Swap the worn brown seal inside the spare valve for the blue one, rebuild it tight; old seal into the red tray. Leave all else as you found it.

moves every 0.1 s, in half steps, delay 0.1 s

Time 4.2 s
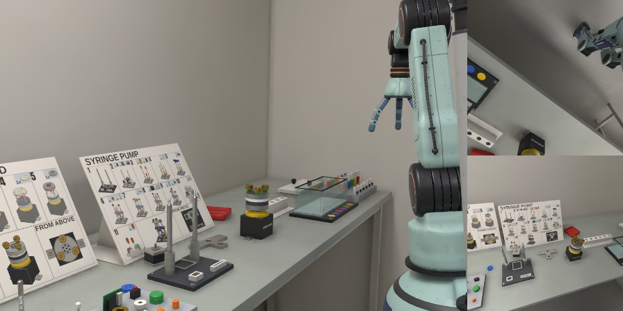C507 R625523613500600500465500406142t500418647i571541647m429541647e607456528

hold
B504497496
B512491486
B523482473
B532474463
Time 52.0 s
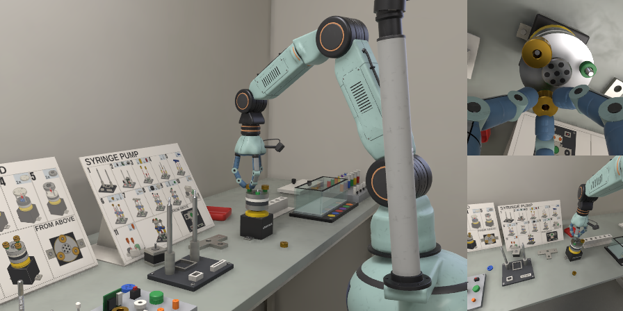C507 R514567612500600499456499410016t500484646i514508646m485508647e568463558

R498498500500384500500
R498500500500382500500
R498500500500390502500t500510496i489494494m513492493
R500498500500428502500t500503499i496498498m505497498
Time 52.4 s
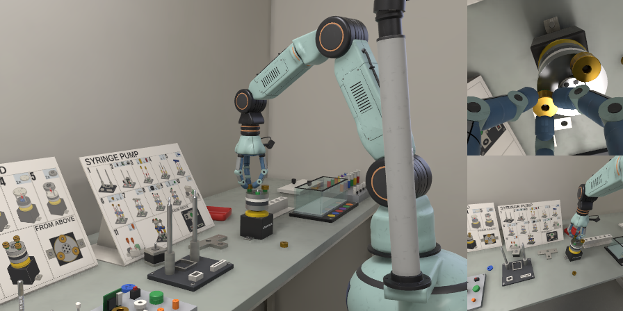C507 R514567612500600499539499408016t500484647i514508646m485508647e568463558

R500500498500472500500t500499500i501500500m499500500
Rt500497500i503502500m497501500
Rt500496500i503502500m497502500
R500500500
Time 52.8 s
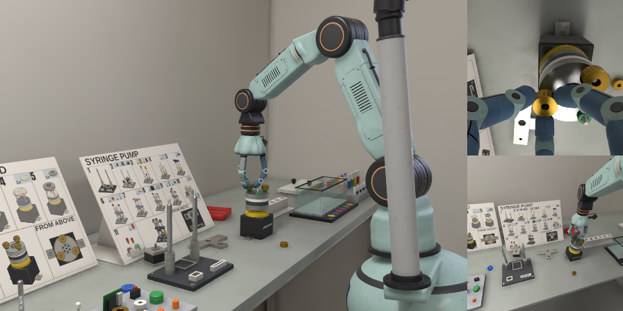C507 R514567612500600499551499414022t500481647i516510646m483509647e568463558

Rm498501500
R500500500500508500500
R500500500500548500500i501500500
R500500500500592500500m500500499
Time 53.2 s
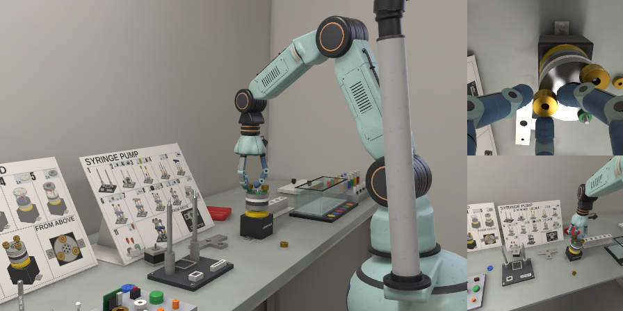C507 R514567612500600499536499407026t500479647i518510646m481510647e568463558

R500500500500612500500
R500500500500616500500
R500500500500616500500
R500500500500618500500
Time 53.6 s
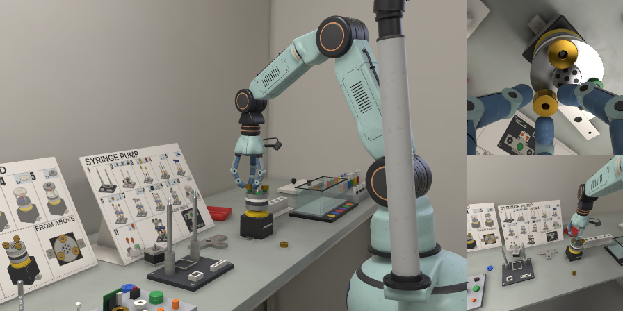C507 R514567612500600500452500412026t500479647i518510646m481510646e568463558

R500500500500616500500
R500500500500618500500
R500500500500618500500
R500500500500616500500
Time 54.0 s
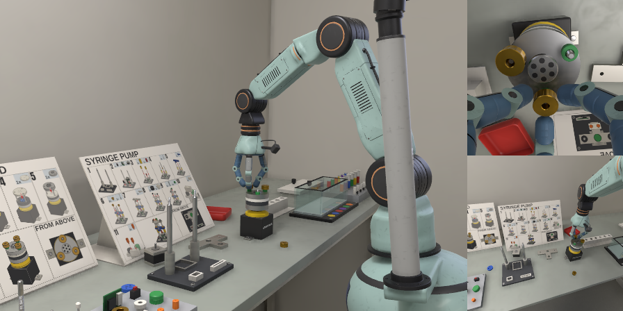C507 R514567612500600500402500481026t500479647i518510646m481510646e568463558

R500500500500616500500
R500500500498618500500
R500500500498618500500
R500500500500616500500
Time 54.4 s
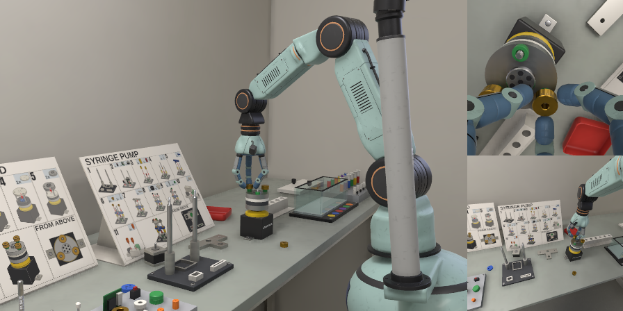C507 R514567612500600500423500563026t500479647i518510646m481510646e568463558

R500500500500618500500
R500500500500616500500
R500500500500616500500
R500500500500616500500
